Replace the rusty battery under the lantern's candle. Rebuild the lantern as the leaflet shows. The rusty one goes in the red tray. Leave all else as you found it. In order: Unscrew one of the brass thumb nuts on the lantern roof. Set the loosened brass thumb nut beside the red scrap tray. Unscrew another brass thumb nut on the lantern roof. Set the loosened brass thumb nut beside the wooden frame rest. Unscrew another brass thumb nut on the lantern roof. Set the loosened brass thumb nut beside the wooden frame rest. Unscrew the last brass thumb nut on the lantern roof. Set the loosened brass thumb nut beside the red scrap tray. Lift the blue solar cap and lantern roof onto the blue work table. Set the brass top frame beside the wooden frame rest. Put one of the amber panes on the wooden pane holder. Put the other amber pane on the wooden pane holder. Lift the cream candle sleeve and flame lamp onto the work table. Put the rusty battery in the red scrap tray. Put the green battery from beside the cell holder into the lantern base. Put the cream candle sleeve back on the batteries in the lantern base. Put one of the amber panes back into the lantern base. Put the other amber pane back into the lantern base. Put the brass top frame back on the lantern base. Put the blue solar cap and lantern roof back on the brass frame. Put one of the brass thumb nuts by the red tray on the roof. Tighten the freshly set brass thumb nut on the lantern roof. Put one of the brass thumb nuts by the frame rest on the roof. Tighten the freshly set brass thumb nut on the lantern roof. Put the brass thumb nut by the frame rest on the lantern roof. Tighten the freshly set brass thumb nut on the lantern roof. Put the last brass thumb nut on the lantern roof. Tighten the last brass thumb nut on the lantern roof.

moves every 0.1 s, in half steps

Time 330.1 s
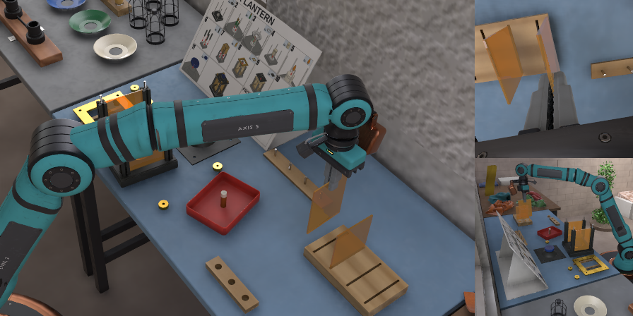C545 R558773507500600500433500575003

R375444589500458500500
R371448592500454500500
R369450594501454502500
R368450591501452502500
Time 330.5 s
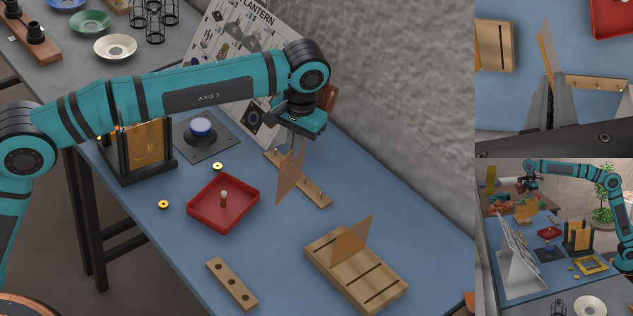C545 R537764522500600499417501555003

R369450592501452502500
R371450592502450499500
R370448594502450499500
R369448593502450499500
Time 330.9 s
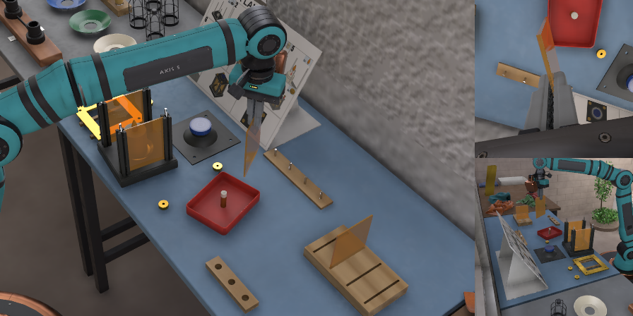C545 R516756537501600500405501530003

R368450594501448502500
R370450592500448502500
R369450593500446502500
R369450592502446502500
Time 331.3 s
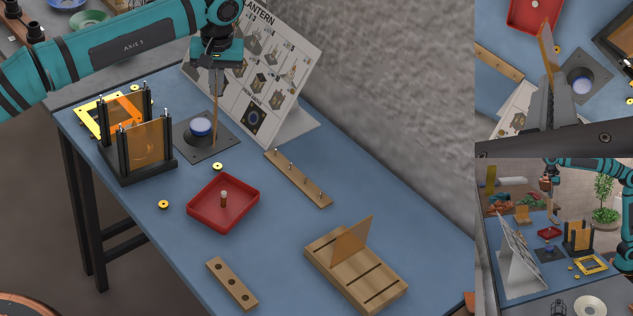C545 R495748553501600499400501500003

R368452592502444502500
R368458592502444500500
R376470590500446500500
R385480583500450500500
